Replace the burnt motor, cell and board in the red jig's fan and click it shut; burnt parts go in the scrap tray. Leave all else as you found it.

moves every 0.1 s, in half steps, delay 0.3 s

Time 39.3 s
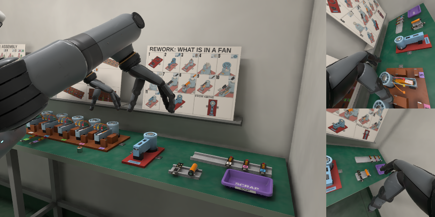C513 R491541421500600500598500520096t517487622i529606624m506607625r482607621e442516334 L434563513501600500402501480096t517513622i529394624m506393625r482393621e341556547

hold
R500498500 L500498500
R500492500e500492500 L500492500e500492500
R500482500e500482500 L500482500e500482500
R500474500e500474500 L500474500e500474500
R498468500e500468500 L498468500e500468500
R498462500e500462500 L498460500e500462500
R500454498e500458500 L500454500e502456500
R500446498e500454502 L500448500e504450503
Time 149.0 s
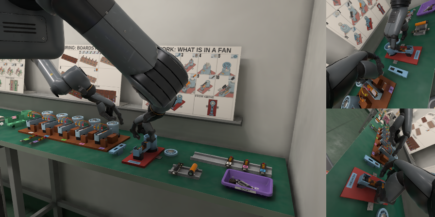C513 R481587468507598516422495563016t517524608i526569609m506544575r487540567e496512364 L442572480500600501414500448000t535423594i530390621m506460565r487462559e354487516

R500520498
R500510500
hold
R500500500
Rt500502500i500497500
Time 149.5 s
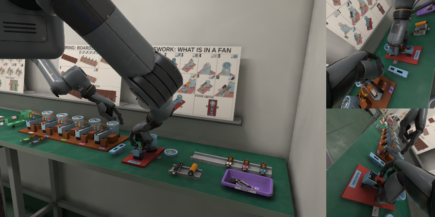C513 R480595469507598517421495561016t517524608i526569609m506544575r487540567e495514367 L442572480500600501414500448000t535423594i530390621m506460565r487462559e354487516

Rt500505500i500495500
Ri500495500
Ri500495500
Rt500497500i499495500
Ri499495500
Rt500499500i500499500
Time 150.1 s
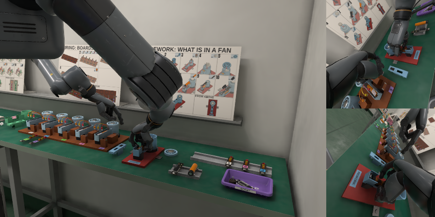C513 R481594469507598516421496561010t517527608i525563609m506544575r487540567e495514367 L442572480500600501414500448000t535423594i530390621m506460565r487462559e354487516

Rt500504499i500498499m500500499r500500499
Rt501507498i500496498m500500497r500500497
Rt501507497i500495497
Rt501506498m500500497r500500497
Rt501507498i500495498m500500497r500500497
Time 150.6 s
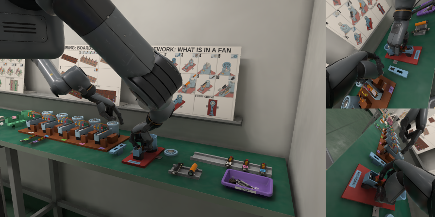C513 R481594469507598516421496561008t517527608i525558608m506544573r487540566e495514367 L442572480500600501414500448000t535423594i530390621m506460565r487462559e354487516

Rm500500497r500500497
Rm500500497r500500497
Rm500500497r500500497
Rm500500497
Rm500500497r500501498
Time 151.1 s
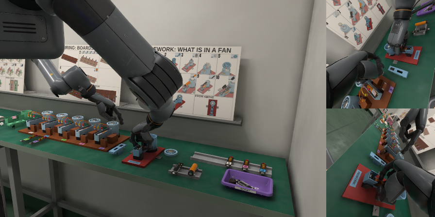C513 R481594469507598516421496561007t517528608i525558608m506544568r487540561e495513367 L442572480500600501414500448000t535423594i530390621m506460565r487462559e354487516

Rm500500497r500501498
hold
R498500502
R498492502m500501499r500501499
R498482502
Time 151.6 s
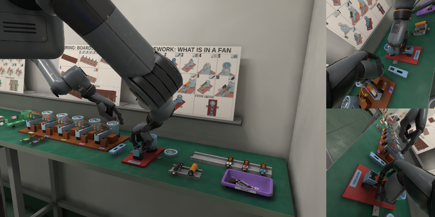C513 R481594469507598516421496561007t517528608i525558608m506544564r487541557e495513367 L442572480500600501414500448000t535423594i530390621m506460565r487462559e354487516

R500468500t500507497i499494497r500501499
R503456496
R520450489500504500500
R541454477502510500500
R565476464502516498500
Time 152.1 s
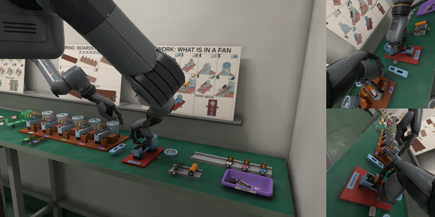C513 R481588469507598517421495561005t517530608i525558609m506545563r486543556e497512365 L442572480500600501414500448000t535423594i530390621m506460565r487462559e354487516

R581498454502520498500
R590508449504522499500
R590510449504520499500
R590510449502522498500
R590508449502522498500
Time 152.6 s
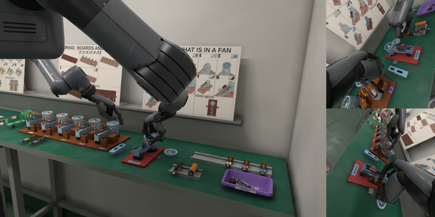C513 R499583459511598518431495572005t517530608i525558609m506545563r486543556e500508352 L442572480500600501414500448000t535423594i530390621m506460565r487462559e354487516

R589508451502522498500
R590508449503522496500
R590508449503522496500
R588508449503520496500
R589508451501520496500
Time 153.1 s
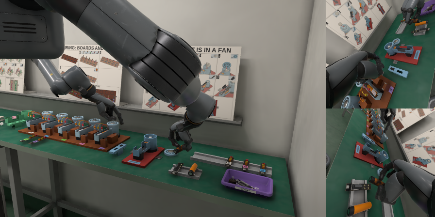C513 R523585445517597517447494585005t517530608i525558609m506545563r486543556e500505343 L442572480500600501414500448000t535423594i530390621m506460565r487462559e354487516

R591508452501522496500e507490495
R589508451503522496500e506492499
R590508449503522496500e504496503
R587510451502522498500e503500508
R585510453501520496500
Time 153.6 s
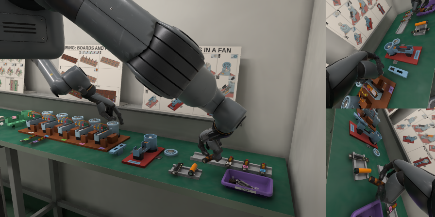C513 R548588432523596515465494593005t517530608i525558609m506545563r486543556e501503340 L442572480500600501414500448000t535423594i530390621m506460565r487462559e354487516

R572520459501516496500
R554532471500514498500
R528540484
R511540495
R500532500
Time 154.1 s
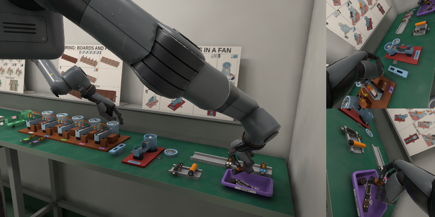C513 R568593420526596512481493598005t517530608i525558609m506545563r486543556e501505346 L442572480500600501414500448000t535423594i530390621m506460565r487462559e354487516

R498520500t501505498i499495497
R498510500t501502499i500498499
Rt500499500i500501500
R500500500t500498500i500502500
Ri500502500
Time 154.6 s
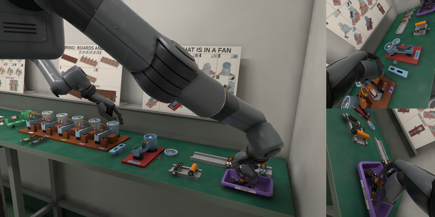C513 R569601419527596511482493598005t517530608i525558609m506545563r486543556e500507353 L442572480500600501414500448000t535423594i530390621m506460565r487462559e354487516

Rt500495500i501507500m500499504r500499503
Ri501508500m500500506r500498506
Rt500497500m500500506r500498508
Rm500500506r500499506
Rm500500505r500500504
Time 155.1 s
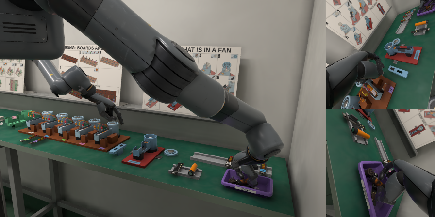C513 R569601419527596511482493598013t517525608i526565609m506544566r487541559e500507353 L442572480500600501414500448000t535423594i530390621m506460565r487462559e354487516

Rm500499504
R500492500m500500503r500500502
R500482500
R500474500m500500501
R500470498
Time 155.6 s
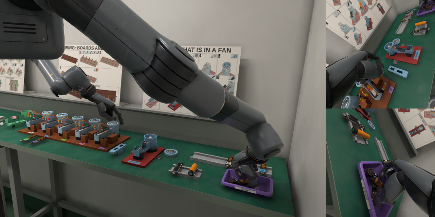C513 R569599419527596511482493598015t517525608i526567609m506544574r487540566e500507352 L442572480500600501414500448000t535423594i530390621m506460565r487462559e354487516

R500478500
hold
hold
hold
R489498505500494500500i500501500
